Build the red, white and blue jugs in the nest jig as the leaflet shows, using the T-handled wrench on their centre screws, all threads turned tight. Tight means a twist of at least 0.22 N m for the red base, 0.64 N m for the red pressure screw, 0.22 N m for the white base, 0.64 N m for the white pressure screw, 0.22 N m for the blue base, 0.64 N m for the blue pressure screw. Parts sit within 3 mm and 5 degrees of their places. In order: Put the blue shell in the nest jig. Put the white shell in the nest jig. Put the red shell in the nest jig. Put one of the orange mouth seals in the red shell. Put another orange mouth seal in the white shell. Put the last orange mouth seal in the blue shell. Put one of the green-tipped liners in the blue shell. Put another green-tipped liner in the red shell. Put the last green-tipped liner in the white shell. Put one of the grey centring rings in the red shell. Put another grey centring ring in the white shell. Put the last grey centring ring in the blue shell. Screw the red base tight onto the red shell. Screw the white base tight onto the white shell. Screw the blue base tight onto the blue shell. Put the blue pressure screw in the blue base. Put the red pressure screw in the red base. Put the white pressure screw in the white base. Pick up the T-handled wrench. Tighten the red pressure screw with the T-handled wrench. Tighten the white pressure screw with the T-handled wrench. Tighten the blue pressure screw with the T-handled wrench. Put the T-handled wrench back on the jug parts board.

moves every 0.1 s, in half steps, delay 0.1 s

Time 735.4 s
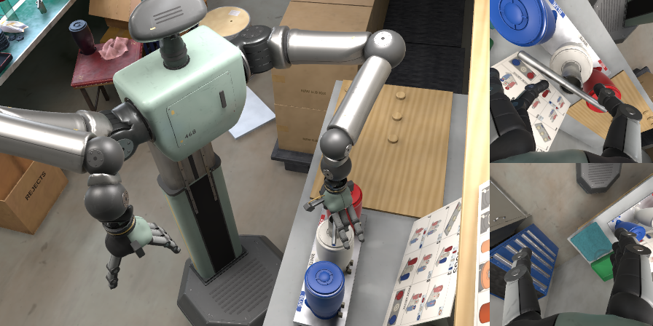C550 R419735379500600500578500562126t500425645i523574647m500574647r477574647e352655414 L532805445500600500471500596072t500546645i523397629m500456647r477398629e566705503

L499498502500616500500e495482494
L499500504500618500500
L499498504500620500500e494480494
L499498504500618500500
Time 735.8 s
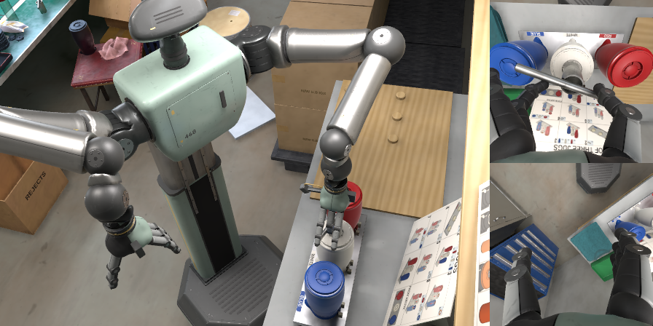C550 R419735379500600500578500562126t500425645i523574647m500574647r477574647e352655414 L532805445500600500555500584072t500546645i523397629m500456647r477398629e565701502

L499500502500618500500
L499500502500618500500e492482491
L499498502499618502500
L499498502500620500500
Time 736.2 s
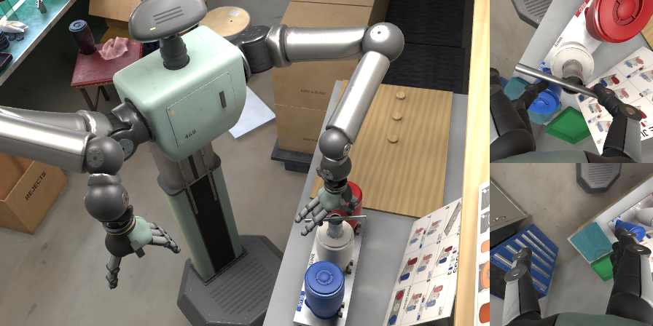C550 R419735379500600500578500562126t500425645i523574647m500574647r477574647e352655414 L532805445500600500599500510072t500546645i523397629m500456647r477398629e564697501

L499500502500618500500e492480491
L499500502500620500500
L497498501500618500500
L497498501500614500500
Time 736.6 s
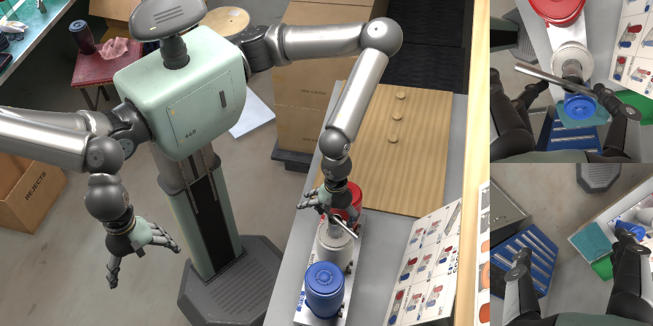C550 R419735379500600500578500562126t500425645i523574647m500574647r477574647e352655414 L532805445500600500570500429072t500546645i523397629m500456647r477398629e562693499

L499500502499592502500e500502500
L499498502499562502500
L499496504500512500500
L499494504498462499500
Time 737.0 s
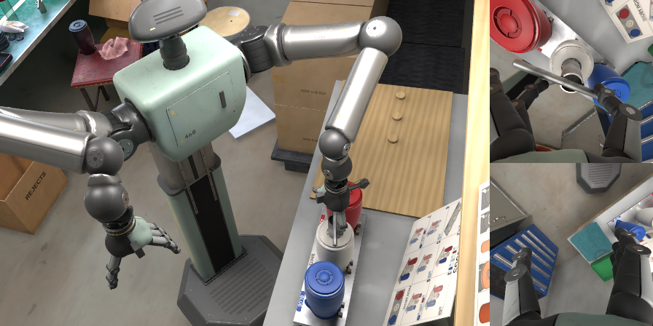C550 R419735379500600500578500562126t500425645i523574647m500574647r477574647e352655414 L532805445500600500520500402072t500546645i523397629m500456647r477398629e562693500

L499488504500420500500
L499482502500396500500
L501480503501384498500
L501480503500382500500e503506505
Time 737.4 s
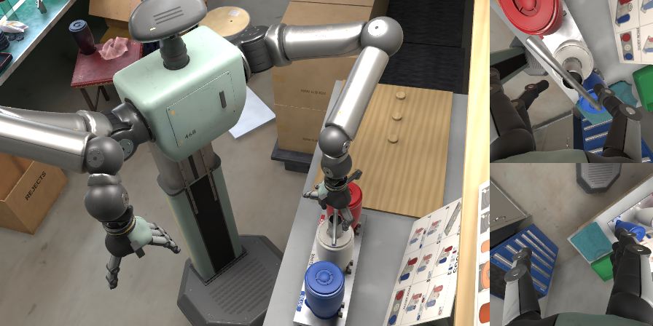C550 R419735379500600500578500562126t500425645i523574647m500574647r477574647e352655414 L532802445500600500574500433072t500546645i523397629m500456647r477398629e564695502

L499486502500382500500e503506503
L499494502500382500500e502506501
L499500504500380500500e501508498
L499498502500382500500
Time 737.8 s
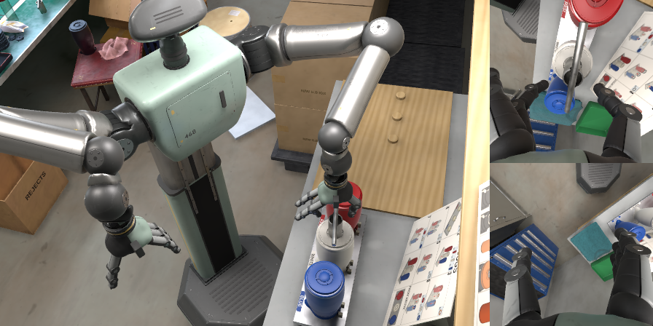C550 R419735379500600500578500562126t500425645i523574647m500574647r477574647e352655414 L532800445500600500599500515072t500546645i523397629m500456647r477398629e565696503

L499498502500380500500
L499500502500380500500e506516502
L499500504500382500500
L499500504500382500500e504514501
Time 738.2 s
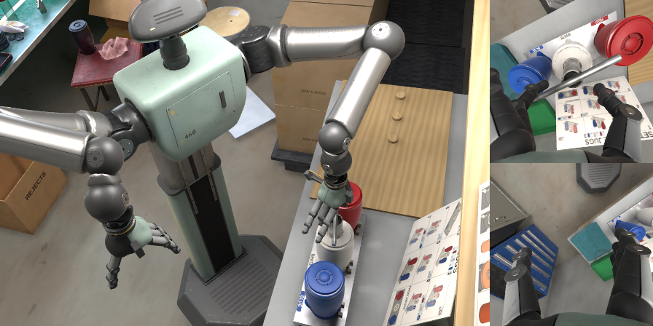C550 R419735379500600500578500562126t500425645i523574647m500574647r477574647e352655414 L532800445500600500550500586072t500546645i523397629m500456647r477398629e566700503

L499508502500382500500e503510499
L499518502500386500500e500512494
L499522502500408500500e502518494
L499518504500434500500e504520499
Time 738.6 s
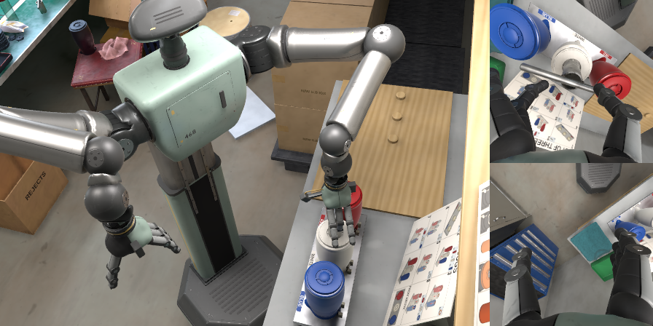C550 R419735379500600500578500562126t500425645i523574647m500574647r477574647e352655414 L532803445500600500468500595072t500546645i523397629m500456647r477398629e566703503

L499510502500464500500e503510499
hold
L499498502
hold
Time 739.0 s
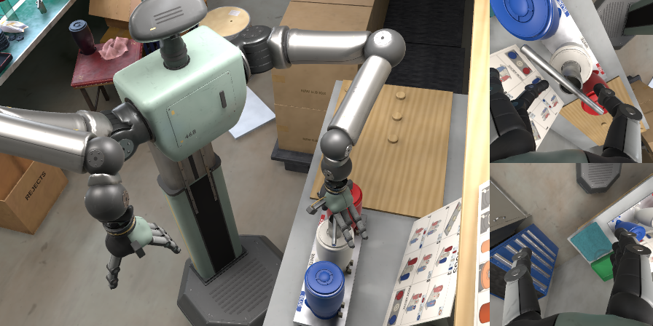C550 R419735379500600500578500562126t500425645i523574647m500574647r477574647e352655414 L532805445500600500447500585072t500546645i523397629m500456647r477398629e566704503

L499498504498504499500
L499500504498524499500
L499500502500550500500
L499500502500580500500
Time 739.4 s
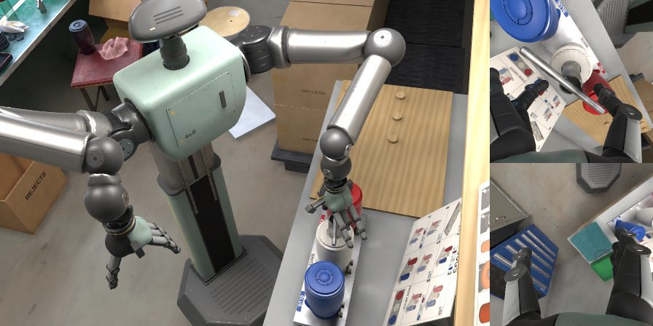C550 R419735379500600500578500562126t500425645i523574647m500574647r477574647e352655414 L532805445500600500459500591072t500546645i523397629m500456647r477398629e566704503

L499500502500604500500e495484494
L499498504500616500500
L499498504500620500500
L499500504500620500500e492480491
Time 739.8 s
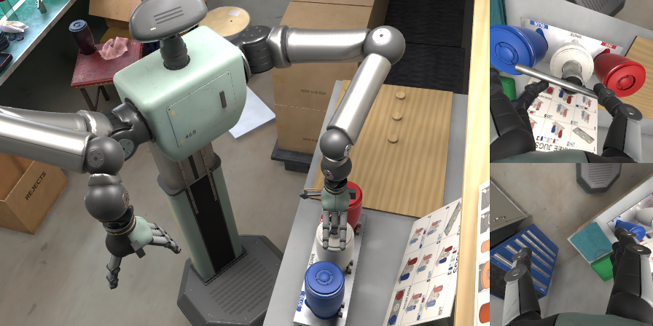C550 R419735379500600500578500562126t500425645i523574647m500574647r477574647e352655414 L532805445500600500534500594072t500546645i523397629m500456647r477398629e566701502

L499500502500620500500m500501500
L499498502500618500500
L499498502500618500500e494482494
L499498502500618500500
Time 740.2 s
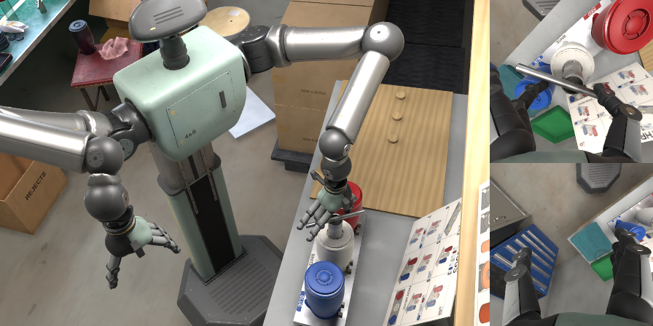C550 R419735379500600500578500562126t500425645i523574647m500574647r477574647e352655414 L532805445500600500595500532072t500546645i523397629m500456647r477398629e564697501

L499498502500618500500e494482494
L499500502499618502500e492480493
L499500502500620500500
L499498502498620499500e499500497
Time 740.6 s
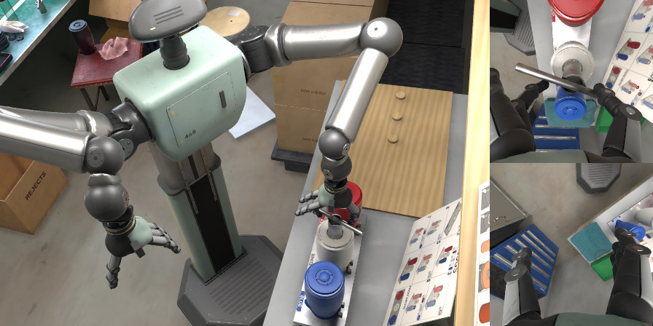C550 R419735379500600500578500562126t500425645i523574647m500574647r477574647e352655414 L532805445500600500584500446072t500546645i523397629m500456647r477398629e562692499

L497498501500614500500
L499500504500592500500
L499500502500562500500
L499496502500512500500
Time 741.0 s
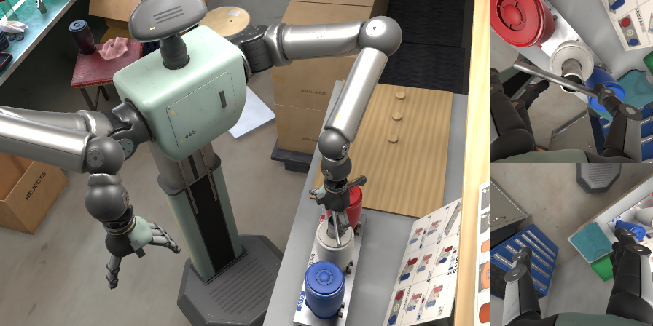C550 R419735379500600500578500562126t500425645i523574647m500574647r477574647e352655414 L532805445500600500525500403072t500546645i523397629m500456647r477398629e562692499

L499492502500462500500
L499488504500420500500
L499482504500396500500e507508511
L499480504500384500500e505504510
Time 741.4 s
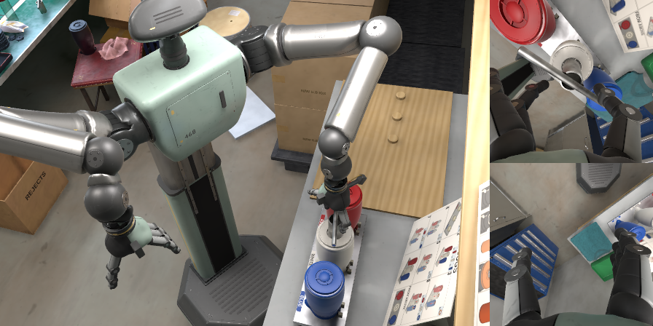C550 R419735379500600500578500562126t500425645i523574647m500574647r477574647e352655414 L532803445500600500558500418072t500546645i523397629m500456647r477398629e563693501

L501480503500382500500e504506508
L499488502500380500500e506512506
L499494502500380500500e506520502
L499498502500382500500e503516499
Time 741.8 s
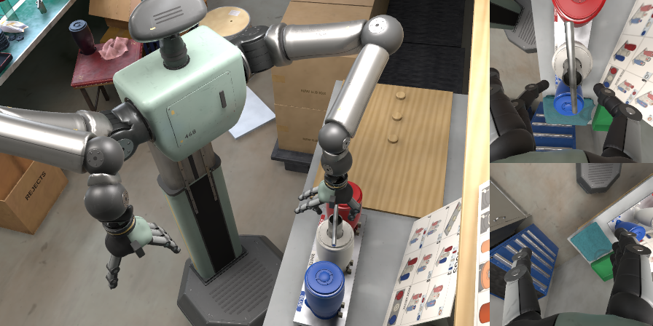C550 R419735379500600500578500562126t500425645i523574647m500574647r477574647e352655414 L531800445500600500600500493072t500546645i523397629m500456647r477398629e565696503

L499500502500382500500e501506498
L501498503500382500500
L499498502500380500500
L499500504500380500500e503516499
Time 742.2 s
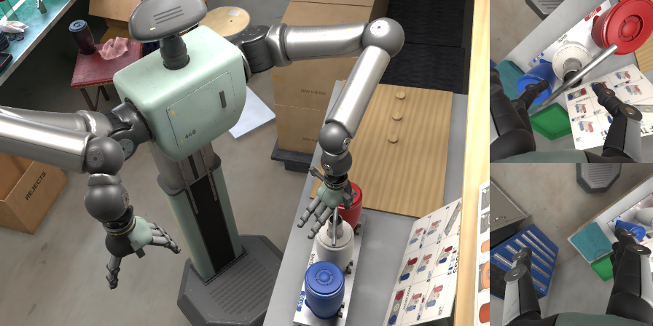C550 R419735379500600500578500562126t500425645i523574647m500574647r477574647e352655414 L532800445500600500568500573072t500546645i523397629m500456647r477398629e565698503

L499502504500382500500
L499508502500382500500
L499518502500384500500e505526497
L499520502500408500500e502520494
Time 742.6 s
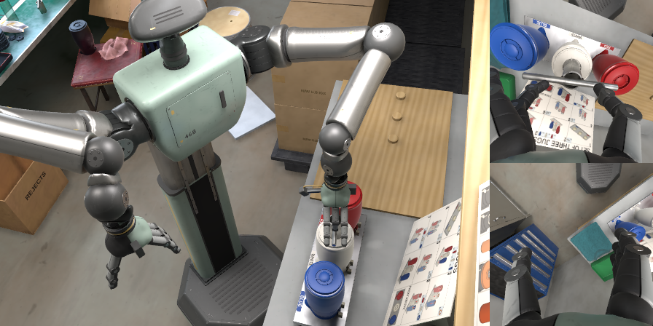C550 R419735379500600500578500562126t500425645i523574647m500574647r477574647e352655414 L532802445500600500486500599072t500546645i523397629m500456647r477398629e566703503

L499518504500434500500e501518496
L499510504500466500500
L499502502500488500500
hold
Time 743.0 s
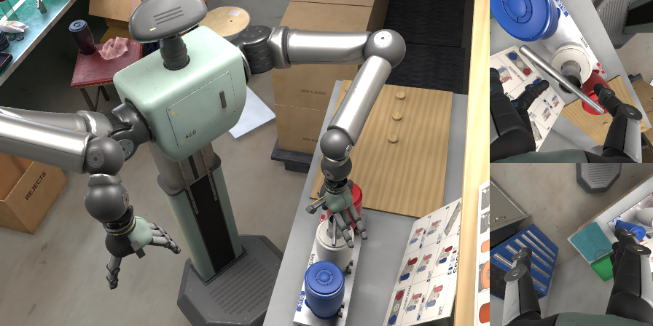C550 R419735379500600500578500562126t500425645i523574647m500574647r477574647e352655414 L532805445500600500448500585072t500546645i523397629m500456647r477398629e567705503

hold
L499500502498520499500
L499500502498542499500
L499500504500570500500
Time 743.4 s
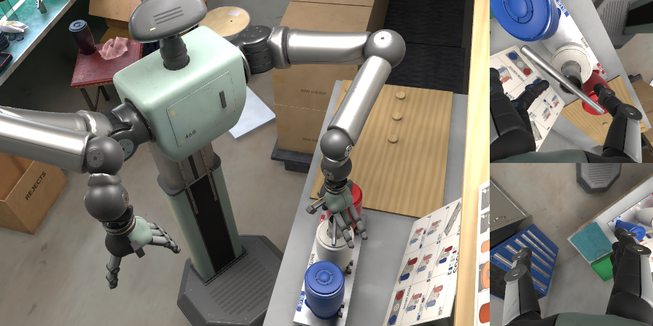C550 R419735379500600500578500562126t500425645i523574647m500574647r477574647e352655414 L532805445500600500456500590072t500546645i523397629m500456647r477398629e567705503

L499500504500596500500e494486492
L499500504500608500500
L499498504500612500500e495484494
L499498502500612500500
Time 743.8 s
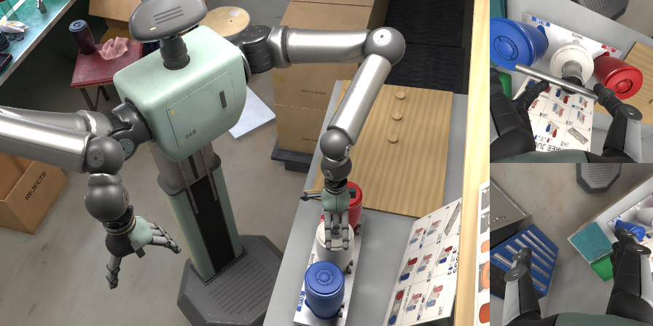C550 R419735379500600500578500562126t500425645i523574647m500574647r477574647e352655414 L532805445500600500525500597072t500546645i523397629m500456647r477398629e566702502

L499498502500612500500e492480491
L499500504500612500500m500499500
L499500502500614500500
L499500502500612500500e492482491
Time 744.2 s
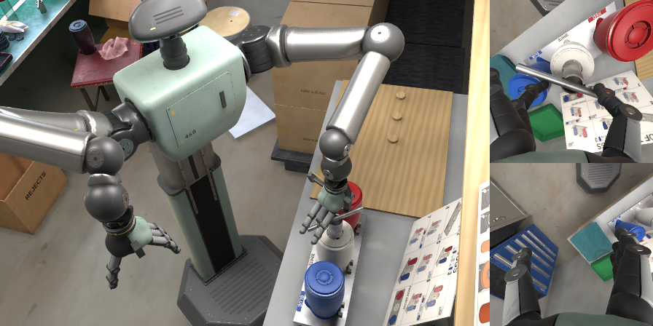C550 R419735379500600500578500562126t500425645i523574647m500574647r477574647e352655414 L532805445500600500589500546072t500546645i523397629m500456647r477398629e565698501

L501498503500612500500
L499498502500612500500
L497498501499612502500e492482493
L499500502499612502500
